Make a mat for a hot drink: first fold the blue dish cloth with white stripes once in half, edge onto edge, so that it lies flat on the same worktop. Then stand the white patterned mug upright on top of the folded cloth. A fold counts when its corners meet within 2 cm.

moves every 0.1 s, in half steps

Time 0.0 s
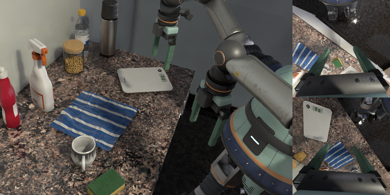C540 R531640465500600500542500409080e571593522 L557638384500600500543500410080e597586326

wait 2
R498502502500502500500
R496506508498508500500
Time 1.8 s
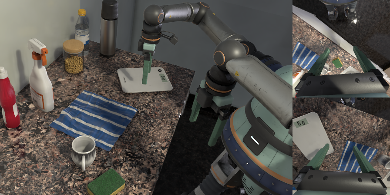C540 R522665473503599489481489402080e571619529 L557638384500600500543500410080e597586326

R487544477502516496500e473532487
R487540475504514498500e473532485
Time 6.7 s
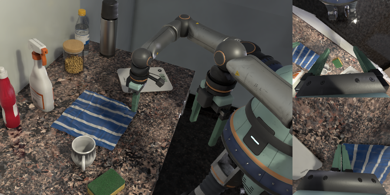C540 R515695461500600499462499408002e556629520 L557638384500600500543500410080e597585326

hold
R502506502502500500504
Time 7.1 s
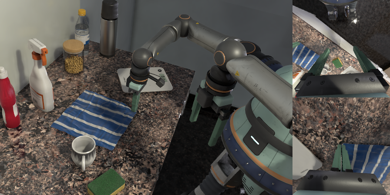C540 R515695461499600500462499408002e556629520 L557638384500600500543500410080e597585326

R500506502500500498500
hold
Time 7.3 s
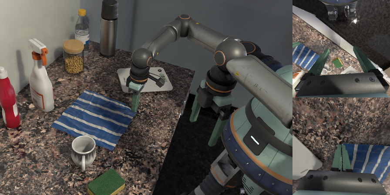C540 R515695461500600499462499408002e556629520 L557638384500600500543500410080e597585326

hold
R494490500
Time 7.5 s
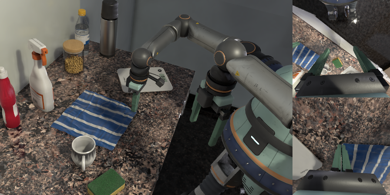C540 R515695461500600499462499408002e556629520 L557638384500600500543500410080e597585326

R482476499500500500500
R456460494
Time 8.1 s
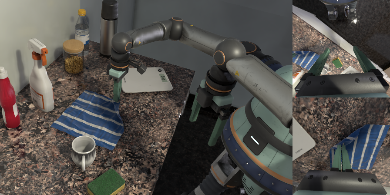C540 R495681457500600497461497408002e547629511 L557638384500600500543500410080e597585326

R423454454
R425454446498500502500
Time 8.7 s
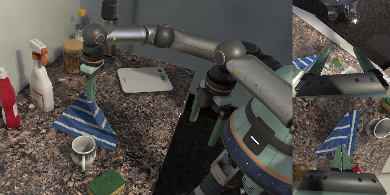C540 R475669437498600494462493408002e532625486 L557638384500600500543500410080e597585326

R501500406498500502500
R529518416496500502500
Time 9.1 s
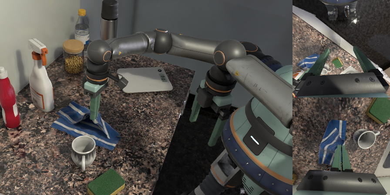C540 R482674420496600492462491408002e530626479 L557638384500600500543500410080e597585326

R570550468496500500500
R555540481
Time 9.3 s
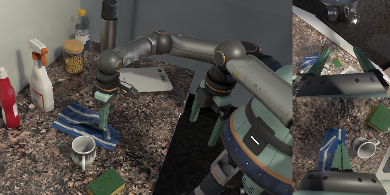C540 R490679417496599491462490408002e531629482 L557638384500600500543500410080e597585326

R537526488
R518512493
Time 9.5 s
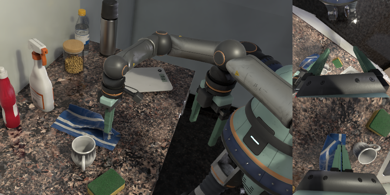C540 R493681416496599490462490408002e531631483 L557638384500600500543500410080e597585326

hold
R500500500
hold
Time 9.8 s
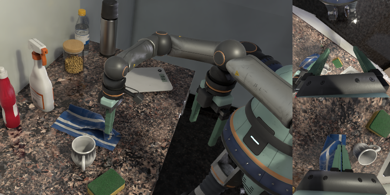C540 R493681416496599490462490408002e531631483 L557638384500600500543500410080e597585326

R500500500
R506506492
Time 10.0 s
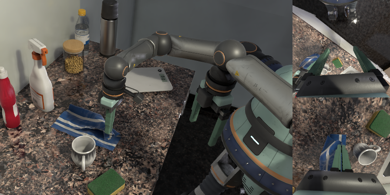C540 R493681416496599490462490408002e531631483 L557638384500600500543500410080e597585326

R511516483
R513532479
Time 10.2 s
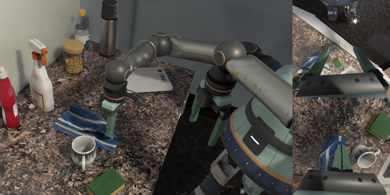C540 R495684413496599490462489408002e531632483 L557638384500600500543500410080e597585326

R513544481
R509544487
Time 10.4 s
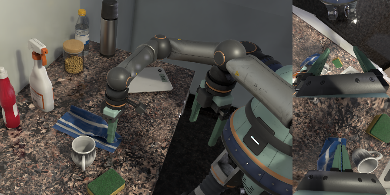C540 R496689412496599490462490408002e531634482 L557638384500600500543500410080e597585326

R506534492
R502520496
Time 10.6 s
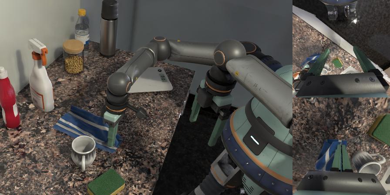C540 R497691411496599490462490408002e531635481 L557638384500600500543500410080e597585326

hold
hold
hold
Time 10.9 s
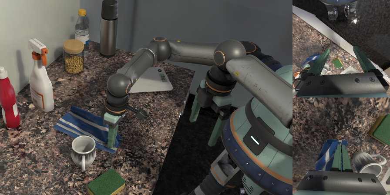C540 R497692411496599490462489408002e531636481 L557638384500600500543500410080e597585326

R498486504
R494472508
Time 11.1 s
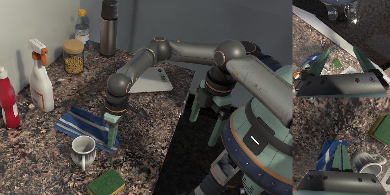C540 R496691411496599490462489408002e531635481 L557638384500600500543500410080e597585326

R489450515
R485436525
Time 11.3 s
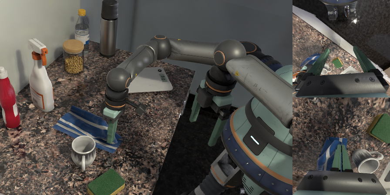C540 R495686413496599490462489408002e531633482 L557638384500600500543500410080e597585326

R484432541
R485438553
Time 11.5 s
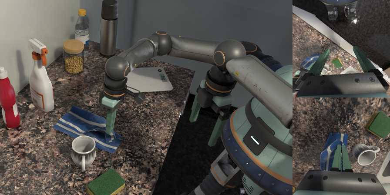C540 R494679417496599490462489408002e532630484 L557638384500600500543500410080e597585326

R485442561
R487448563500500500500
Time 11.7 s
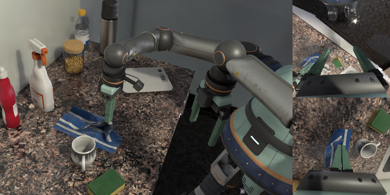C540 R492673423496599490462489408002e533628488 L557638384500600500543500410080e597585326

R497458562
R507468562
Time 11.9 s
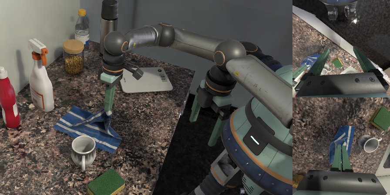C540 R491668430496599490462489408002e534626493 L557638384500600500543500410080e597585326

R520478563
R523488559
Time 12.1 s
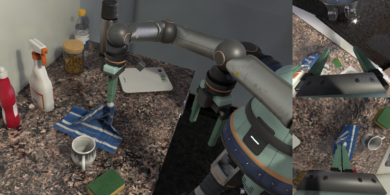C540 R493665437496599490462489408002e537625498 L557638384500600500543500410080e597585326

R521492547
R516496531
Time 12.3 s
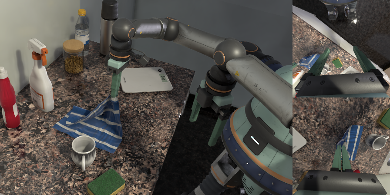C540 R495664442496599490462489408002e540625503 L557638384500600500543500410080e597585326

R509498516
hold
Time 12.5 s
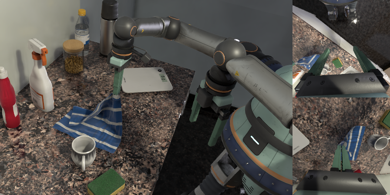C540 R496664444496599490462489408002e541625505 L557638384500600500543500410080e597585326

R500500500
hold
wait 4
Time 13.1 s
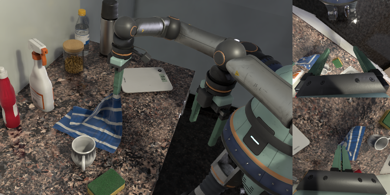C540 R496664444496599490462489408002e541625505 L557638384500600500543500410080e597585326

R502508496
R503518490
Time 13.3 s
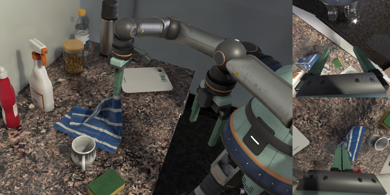C540 R497665444496599490462489408002e541625505 L557638384500600500543500410080e597585326

R507532482
R509542477
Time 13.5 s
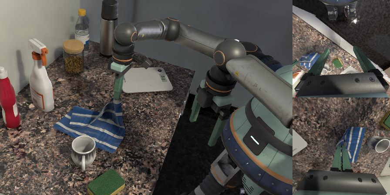C540 R498669442496599490462490408002e541626504 L557638384500600500543500410080e597585326

R511548475
R511546475
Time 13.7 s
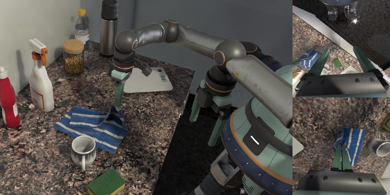C540 R499674439496599490462490408002e541628504 L557638384500600500543500410080e597585326

R507536480
R503524488
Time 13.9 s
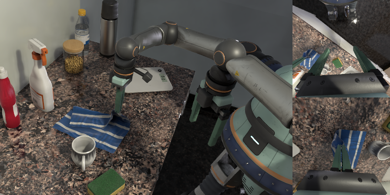C540 R499678437496599490462489408002e540630503 L557638384500600500543500410080e597585326

R502512494
hold
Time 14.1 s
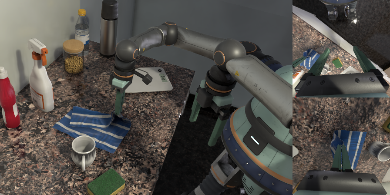C540 R500679436496599490462489408002e540630503 L557638384500600500543500410080e597585326

hold
hold
R499496490
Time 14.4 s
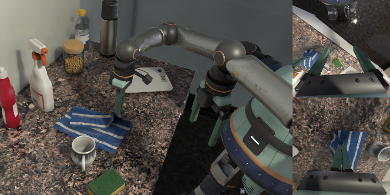C540 R500679436496599490462489408002e540630503 L557638384500600500543500410080e597585326

R495494474
R487492455
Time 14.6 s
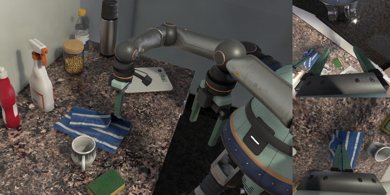C540 R499678433496599490462489408002e539630500 L557638384500600500543500410080e597585326

R479496441e471494448
R470508438
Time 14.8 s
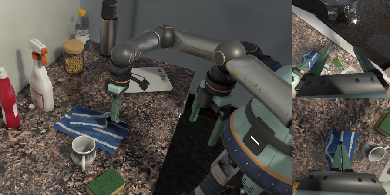C540 R496678426497599490462490408002e536630495 L557638384500600500543500410080e597585326

R465520442
R463528448
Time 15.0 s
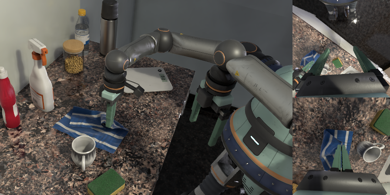C540 R492680420497599490462490408002e533630488 L557638384500600500543500410080e597585326

R463530454
R470524466
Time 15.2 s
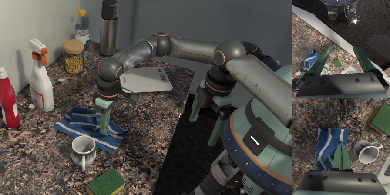C540 R489683415497599490462490408002e531631482 L557638384500600500543500410080e597585326

R481516477
R489508491
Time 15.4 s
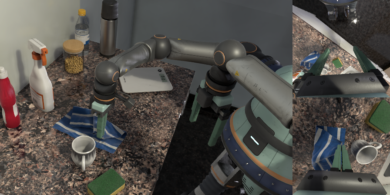C540 R487685413496599490462490408002e530632478 L557638384500600500543500410080e597585326

hold
R500500500
hold
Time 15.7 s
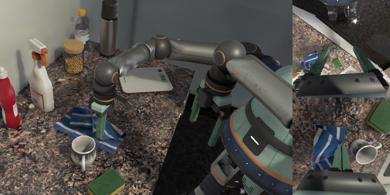C540 R487685413496599490462489408002e530632478 L557638384500600500543500410080e597585326

R502500500
R512504493
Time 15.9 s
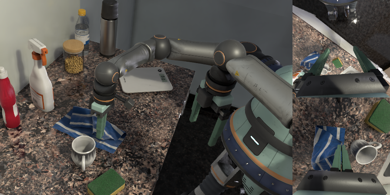C540 R487685413496599490462489408002e530632478 L557638384500600500543500410080e597585326

R525508487
R539518478
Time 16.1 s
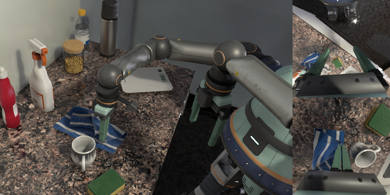C540 R490686411496599490462489408002e530632478 L557638384500600500543500410080e597585326

R547526475
R539530480
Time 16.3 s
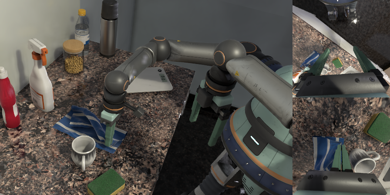C540 R496689408496599490462489408002e530634479 L557638384500600500543500410080e597585326

R523526489
R512516493
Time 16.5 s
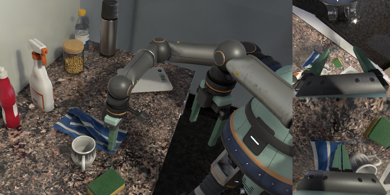C540 R498692408496599490462489408002e531635479 L557638384500600500543500410080e597585326

hold
hold
hold
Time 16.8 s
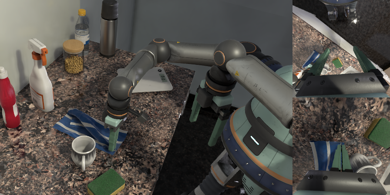C540 R498692407496599490462489408002e531636479 L557638384500600500543500410080e597585326

R500500500500500500519
hold
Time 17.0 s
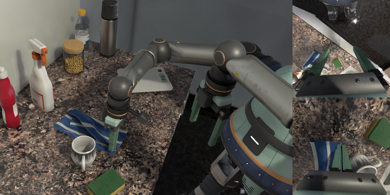C540 R498692407496599490462489408006e531636479 L557638384500600500543500410080e597585326

hold
hold
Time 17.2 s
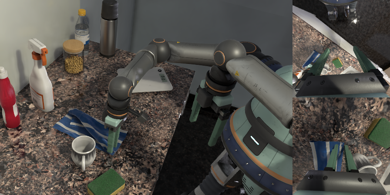C540 R498692407496599490462489408021e531636479 L557638384500600500543500410080e597585326

hold
hold
R500492502
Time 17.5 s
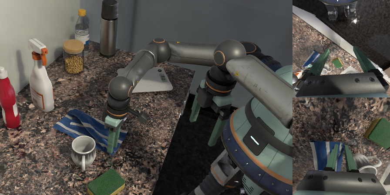C540 R498692407496599490462489408021e531636479 L557638384500600500543500410080e597585326

R500478502502496504500
R489460511504490508500
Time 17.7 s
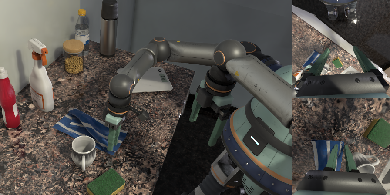C540 R498689408494599491464489407021e531635479 L557638384500600500543500410080e597585326

R471442522507482514500
R448446539509478518500
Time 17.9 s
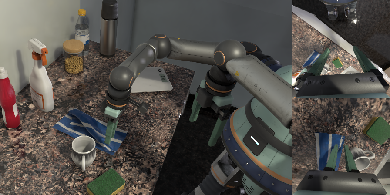C540 R495684410491599492470490405021e530632479 L557638384500600500543500410080e597585326

R427468552509478518500
R411488563511478517500
